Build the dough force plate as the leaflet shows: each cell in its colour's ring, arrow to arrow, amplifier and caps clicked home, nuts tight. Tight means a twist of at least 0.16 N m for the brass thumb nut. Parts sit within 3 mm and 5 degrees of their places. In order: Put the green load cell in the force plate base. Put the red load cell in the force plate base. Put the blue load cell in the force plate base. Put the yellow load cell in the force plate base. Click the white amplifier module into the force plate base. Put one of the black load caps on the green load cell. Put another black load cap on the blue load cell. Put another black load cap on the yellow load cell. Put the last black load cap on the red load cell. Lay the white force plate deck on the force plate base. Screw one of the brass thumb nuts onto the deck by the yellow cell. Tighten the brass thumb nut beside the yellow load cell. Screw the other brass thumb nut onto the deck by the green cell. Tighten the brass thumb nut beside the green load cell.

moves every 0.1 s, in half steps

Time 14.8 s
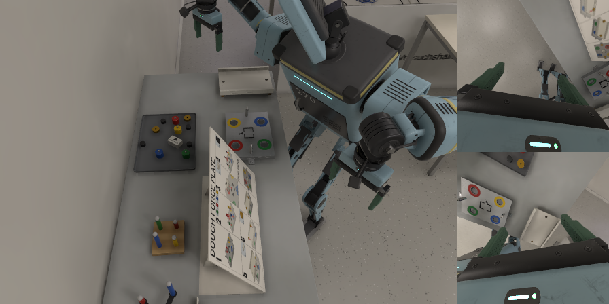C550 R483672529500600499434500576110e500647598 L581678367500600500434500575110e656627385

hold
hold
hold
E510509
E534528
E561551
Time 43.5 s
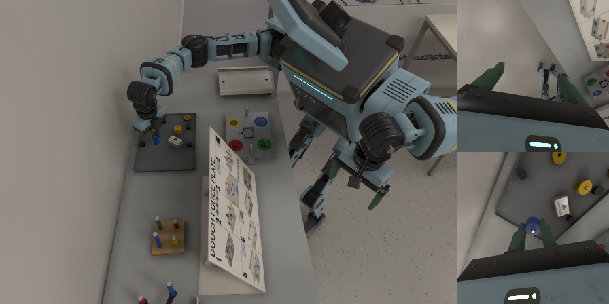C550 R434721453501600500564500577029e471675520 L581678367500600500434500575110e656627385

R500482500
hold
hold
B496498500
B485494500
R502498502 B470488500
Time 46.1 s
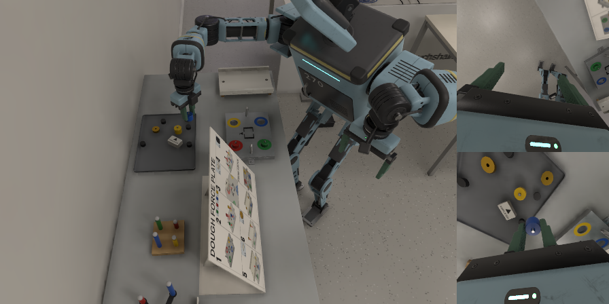C550 R465720480500600499564501577029e480675556 L593678390500600500434500575110e667627408

R604498521
R604498521
R604500523e499496512
R604500523e501492506
R604498521e500494498
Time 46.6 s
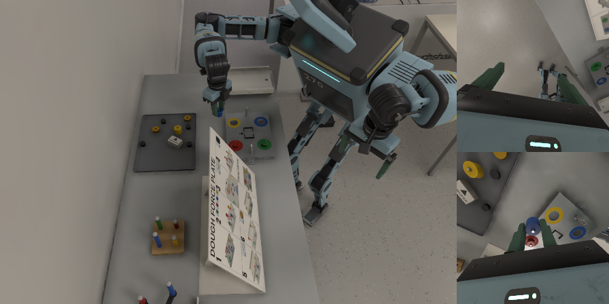C550 R494720486500600500564500577029e480675561 L593678390500600500434500575110e667627408

R604496519e503490488
R604502523502500498500
R604500521
R604516521
R594526519
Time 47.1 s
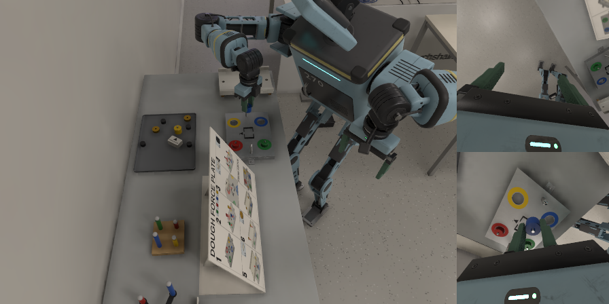C550 R522721491500600500564500577029e480673556 L593678390500600500434500575110e667627408

R573546514
R549558509e502522474
R526546504e501520484
R508526502e501514494
R502510500
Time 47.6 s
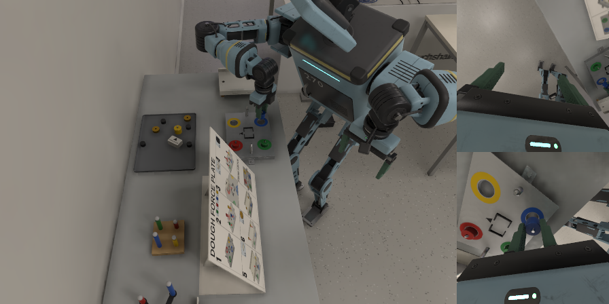C550 R534732494500600500564500577029e481679550 L592678390500600500434500575110e667627408

hold
R500500500
hold
hold
R498514498
R499526496
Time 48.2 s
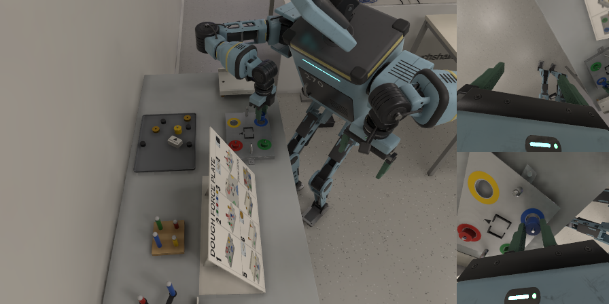C550 R534735493500600500564500577029e481680550 L593678390500600500434500575110e667627408

R501528496
R500520498
R500516500
R500512500
R500510500
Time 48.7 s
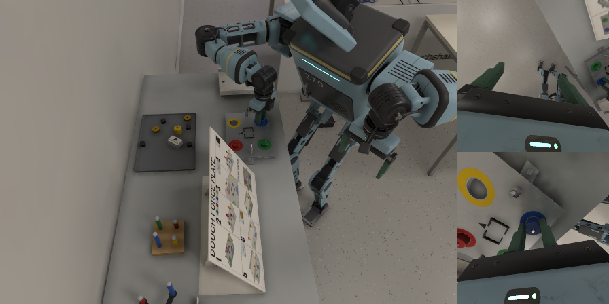C550 R534740493500600500564500577029e481683549 L592678390500600500434500575110e667627408

R500510500
hold
R500502500
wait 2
R500502500500500500514
hold
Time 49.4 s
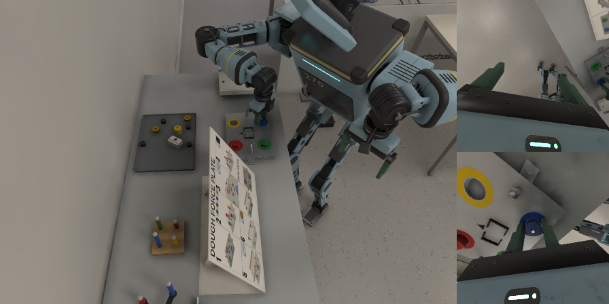C550 R534742493500600500563500577041e481684549 L593678390500600500434500575110e667627408

hold
hold
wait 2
R500480500
R498456502500500500503
R488434499500498500500
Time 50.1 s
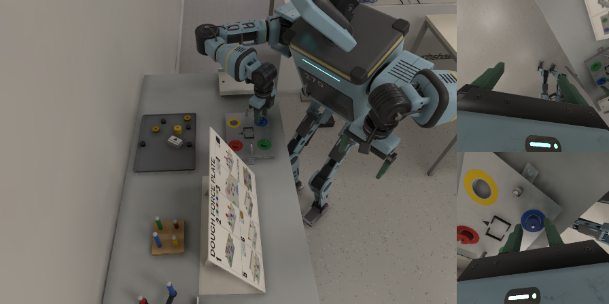C550 R533735493500600500563500577046e481682550 L592678390500600500434500575110e667627408

R470422496500496500500
R442436493500494500500e496462536
R418462492500494500500e496478546
R404484489500494500500e496496544
R398496488500494500500e498504538
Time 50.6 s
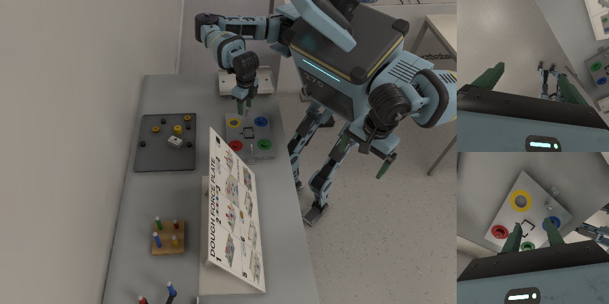C550 R514723491501600500559500581046e480675559 L592678390500600500434500575110e667627408

R398500488500494502500
R398502488500494502500
R398502488500494502500
R398500488500494500500
R398500488500494500500
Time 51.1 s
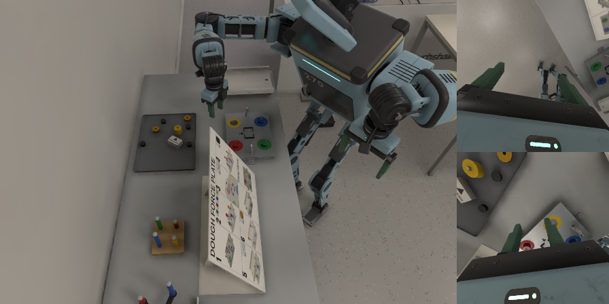C550 R486723488501600500554499584046e480676565 L592678390500600500434500575110e667627408

R398500488500494502500
R398502488500494502500
R398504488500494502500
R401512486500494502500e502496474
R405522487500494502500
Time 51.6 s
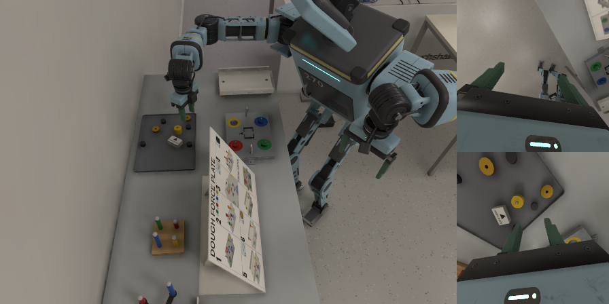C550 R461724486501600500550500587046e480677560 L592678390500600500434500575110e667627408

R423540489500496502500
R444556492500496502500
R471548494500496502500
R491530496
R500512498
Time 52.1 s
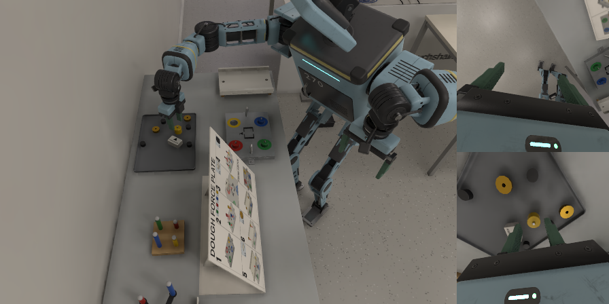C550 R448735484500600500547500588046e480681554 L592678390500600500434500575110e667627408

hold
R500502500
hold
hold
hold
R502516500
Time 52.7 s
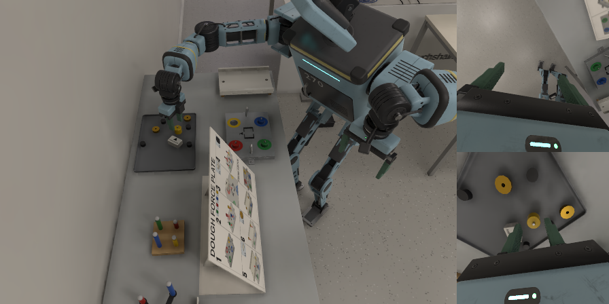C550 R448735484500600500547500588046e480681554 L592678390500600500434500575110e667627408

R502532500
R502538500
R500534500
R500522500
R500506500
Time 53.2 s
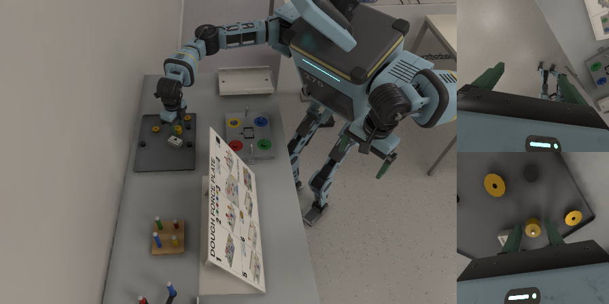C550 R448744485500600500547500588046e481685554 L592678390500600500434500575110e667627408

hold
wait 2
R500500500500500498460
R500500500500500498460
R500500500500500500460
R500500500500500500469
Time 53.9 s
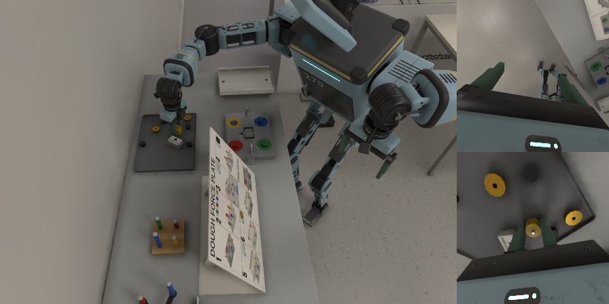C550 R448744484501600500547499588030e481685554 L592678390500600500434500575110e667627408

hold
hold
R500488500
R500470500
R502442500
R506418501
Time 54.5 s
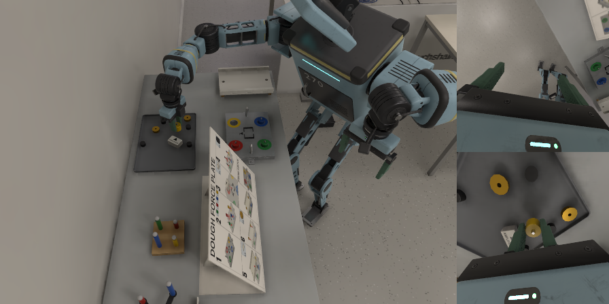C550 R448737484501600500547500588029e480682554 L592678390500600500434500575110e667627408

R524410503
R550420507
R573446512
R589474513
R599492514e499494533
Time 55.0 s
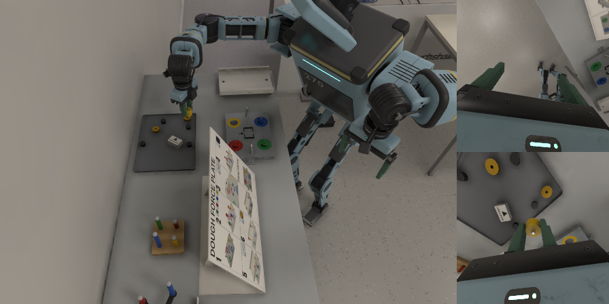C550 R463720486500600500547500588029e480676561 L593678390500600500434500575110e667627408

R603498514500500500500e500492529
R603500516
R603502516
R601510514
R602520512
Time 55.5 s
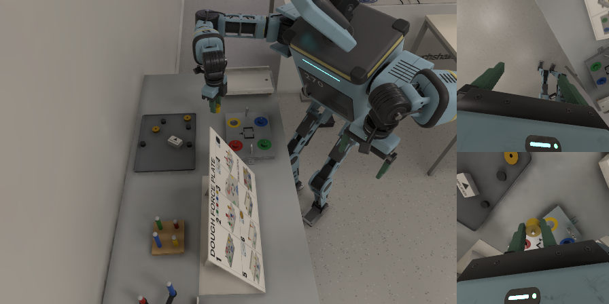C550 R491720490499600500547501588029e480675566 L593678390500600500434500575110e667627408

R588536511
R564554508
R538554504e499520494
R518538502e500512498
R506520501e500506502
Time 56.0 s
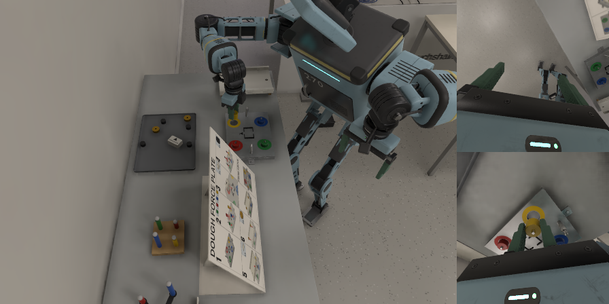C550 R506732492500600500547500588029e480679564 L592678390500600500434500575110e667627408

hold
hold
hold
hold
hold
R498516500
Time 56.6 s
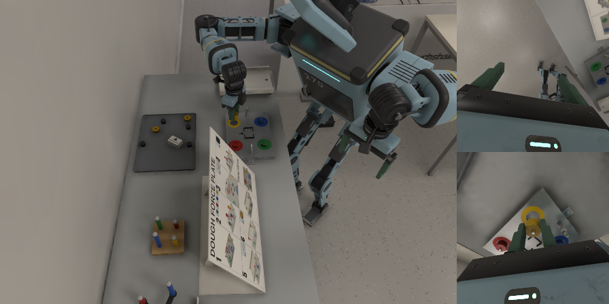C550 R506733492500600500547500588029e480680564 L592678390500600500434500575110e667627408

R496528501502500500500
R496528501
R498522500
R500516500
R502512500
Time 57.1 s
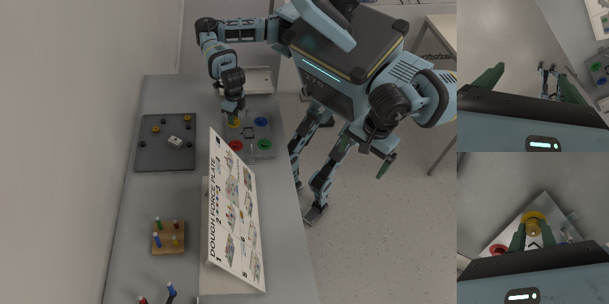C550 R505739492500600501547499588029e480683564 L592678390500600500434500575110e667627408

R502512500
R500512500
hold
R500502500
hold
hold
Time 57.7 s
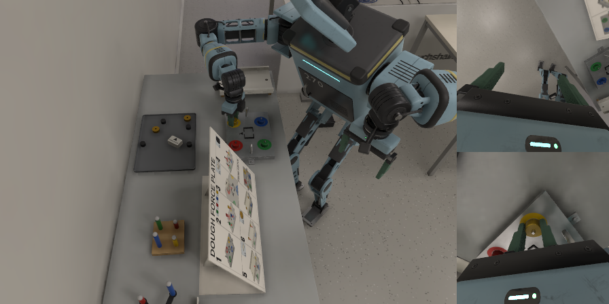C550 R505742492500600501547500588029e480684564 L593678390500600500434500575110e667627408

R500500500500500498514
hold
hold
hold
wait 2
R500480500
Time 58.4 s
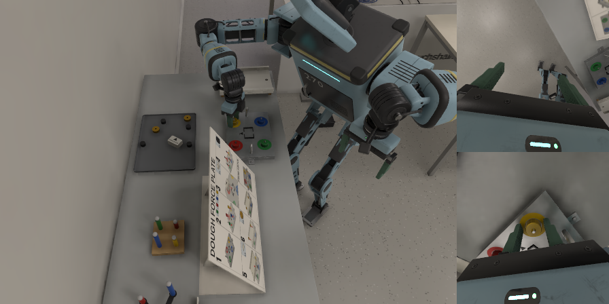C550 R505742492501600501547499588043e480684564 L593678390500600500434500575110e667627408

R498458500500500500505
R487434495
R472420488500502500500
R448436476e500466490
R425462467500502500500e501478484
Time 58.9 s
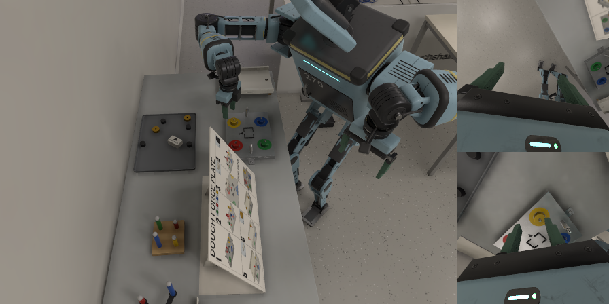C550 R499725489501600500548499588048e480677564 L593678390500600500434500575110e667627408

R410484462e501494476
R404496461500504500500e502494474
R404504461e502502464
R405500459500502502500e504502456
R406504461500502502500e506498454
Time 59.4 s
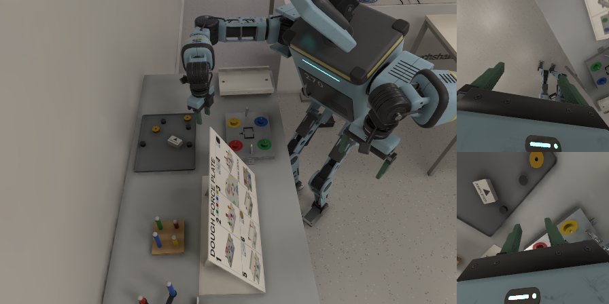C550 R476723480502600501550499587048e480676555 L592678390500600500434500575110e667627408

R406506461500504502500e509496449
R406516461
R410528462500502502500
R429546468
R451560479500502502500
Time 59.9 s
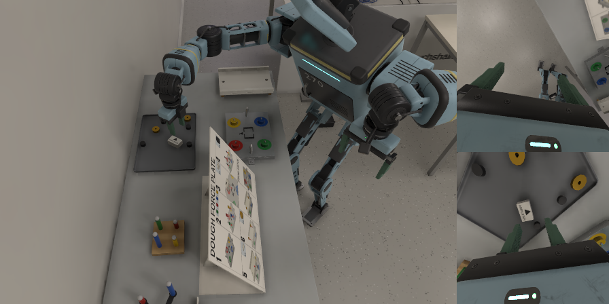C550 R450728470502600501552499585048e484678538 L592678390500600500434500575110e667627408

R474550490
R491530496
R498514500
hold
hold
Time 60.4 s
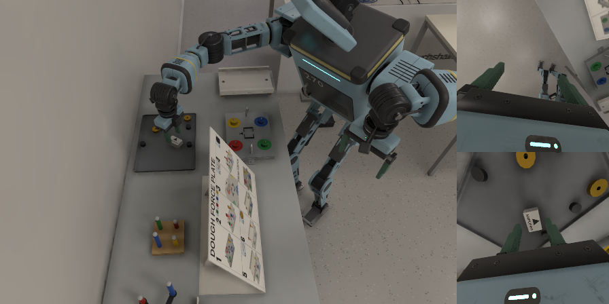C550 R447736468501600501552499585048e485681535 L593678390500600500434500575110e667627408

hold
hold
R502514500
R502530500
R500536500500500502500
R498530500
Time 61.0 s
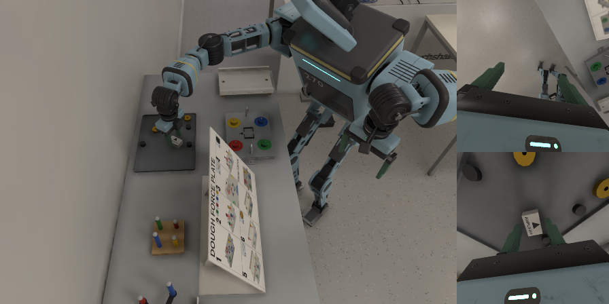C550 R447741468500600501552500585048e485684535 L592678390500600500434500575110e667627408

R500518502
hold
hold
hold
R500500498498500500460
R500500500498500500460
